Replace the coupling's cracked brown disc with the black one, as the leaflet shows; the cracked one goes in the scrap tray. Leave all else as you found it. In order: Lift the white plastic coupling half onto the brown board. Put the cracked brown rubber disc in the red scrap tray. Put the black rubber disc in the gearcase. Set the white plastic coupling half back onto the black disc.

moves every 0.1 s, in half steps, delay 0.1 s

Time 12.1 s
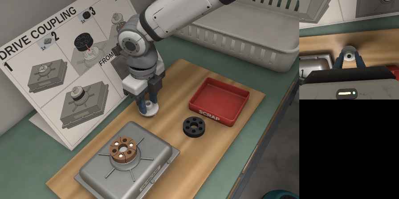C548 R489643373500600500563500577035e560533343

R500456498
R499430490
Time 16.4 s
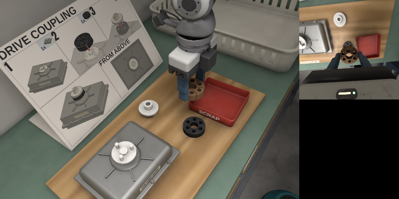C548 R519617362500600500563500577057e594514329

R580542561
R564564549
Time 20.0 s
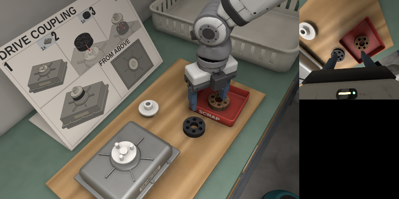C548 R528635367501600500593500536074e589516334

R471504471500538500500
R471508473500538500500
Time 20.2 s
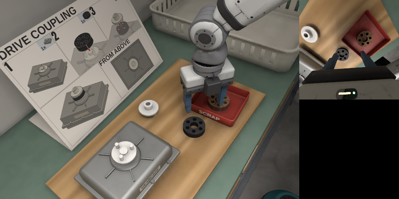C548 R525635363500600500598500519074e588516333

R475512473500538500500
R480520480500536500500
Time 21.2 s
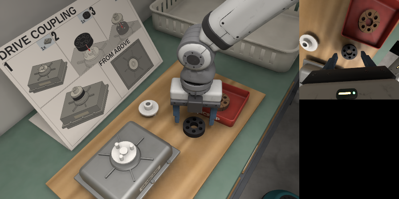C548 R519642357500600501599500484074e581518333

R502534500
R500518500
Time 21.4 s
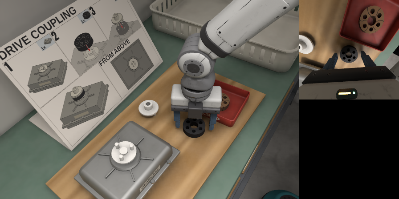C548 R519647357500600501599500484074e578520334

hold
hold
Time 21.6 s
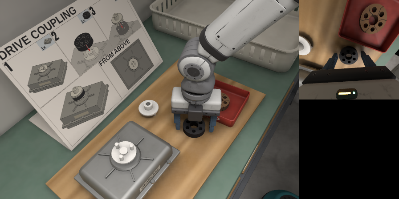C548 R519649357500600501599500484074e577521334

hold
hold
R500500500498500500481
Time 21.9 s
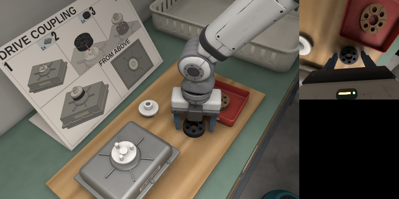C548 R519648357500600501599500484074e577521334

hold
hold
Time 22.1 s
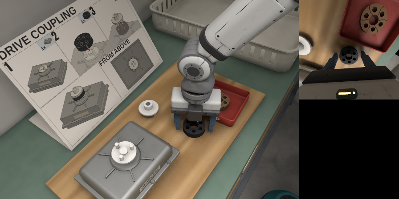C548 R519648357500600500599500484068e577521335

hold
hold
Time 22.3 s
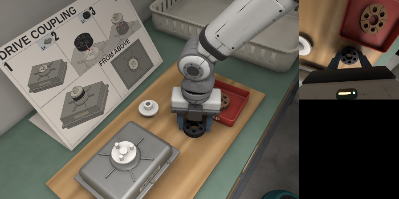C548 R519648357500600500599500484057e577521335

hold
R500476500500496500500
R500450500500488500500
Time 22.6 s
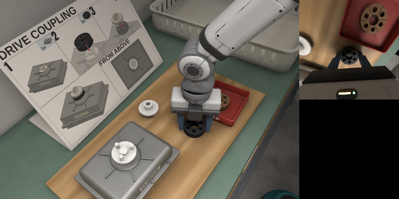C548 R519648357500600500599500484056e577521335

R496428496502476500500
R489420491502466500500
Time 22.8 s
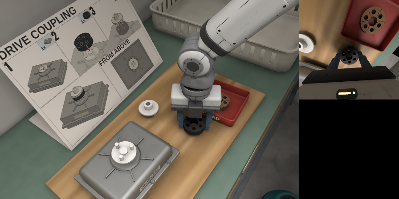C548 R519644357500600500599500487056e580519334

R478418486500462498500
R470422481500462498500
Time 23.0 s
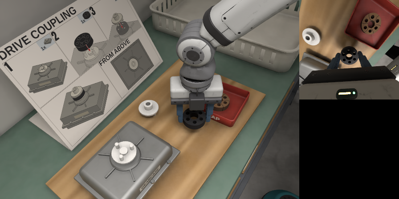C548 R518636356500600501600500499056e584517331

R455434473500462500500
R444446466500462500500
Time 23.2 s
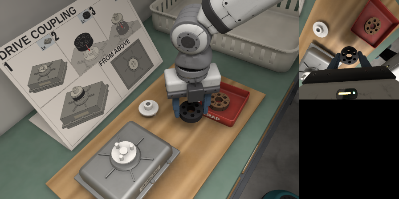C548 R515628354500600500599500512056e586516329

R435460461498462500500
R431474458498462500500
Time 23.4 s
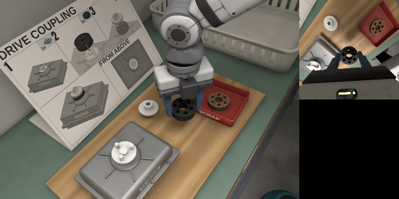C548 R510622351500600501597500526056e586516328

R428488454500462500500
R426496452500462500500
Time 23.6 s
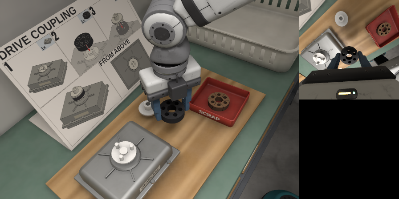C548 R503619347500600500592500539056e582517327

R426500454500462500500
R424500454500462500500
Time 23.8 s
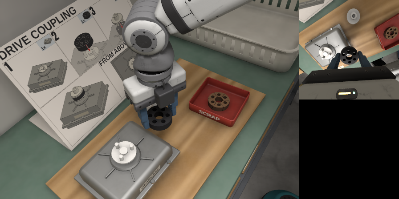C548 R496619342500600500586499551056e577519326

R428502456500464502500
R433506457498466502500
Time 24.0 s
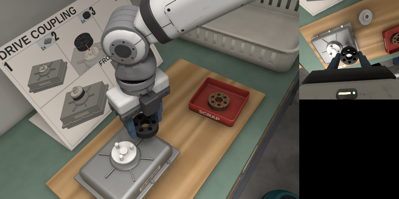C548 R488619337501600500579499562056e571522325

R450516470498472500500
R468524482500480500500
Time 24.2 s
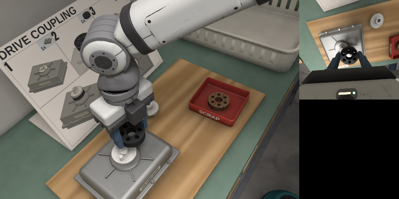C548 R481619332500600500570500571056e566525324

R487518491500488500500
R498506496
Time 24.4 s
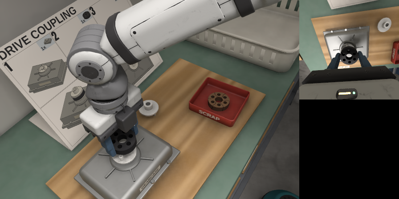C548 R478621330501600500566500575056e562528323

hold
hold
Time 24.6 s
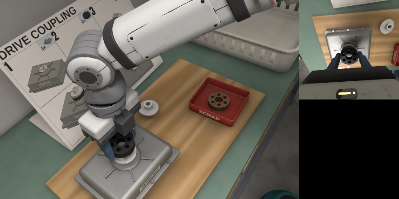C548 R477622330500600500563500578056e561528323

hold
R500508500
R500518500
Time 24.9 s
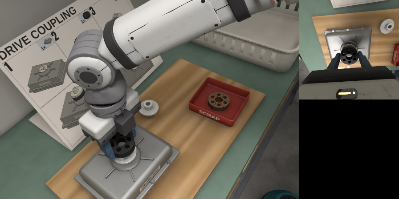C548 R477622330500600500563500578056e562528323

R500522500
R500518500
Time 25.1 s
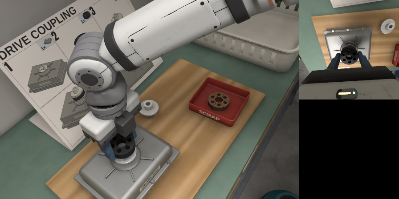C548 R477624330500600500563500578056e561528323

R500518500
R500520500
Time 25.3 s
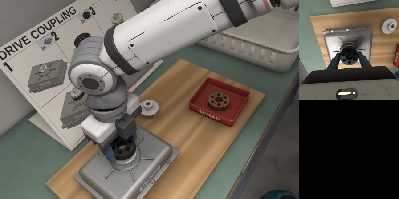C548 R477626330500600500563500578057e560529323

hold
R500506500
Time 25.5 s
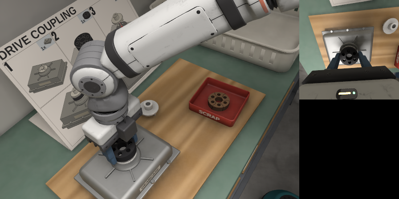C548 R477628330500600500563500578057e560529323

hold
hold
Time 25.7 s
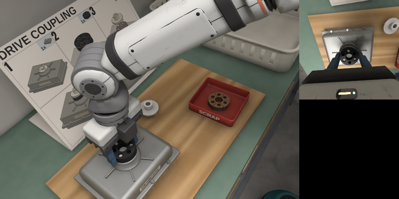C548 R477628330500600500563500578057e560529323

R500502500500500500513
R500500500
hold
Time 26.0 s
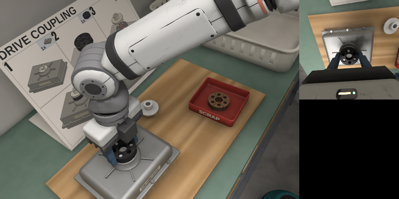C548 R477628330500600500563500578057e560529323

R500494500
R500476500
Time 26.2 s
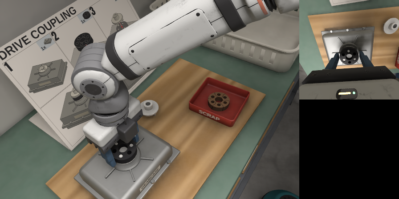C548 R477628330500600500563500578064e560529323

R503458506
R510454533
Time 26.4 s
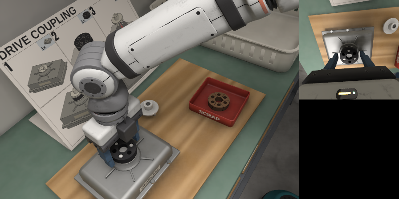C548 R477628330500600500563500578070e560529323

R519462564
R526480590
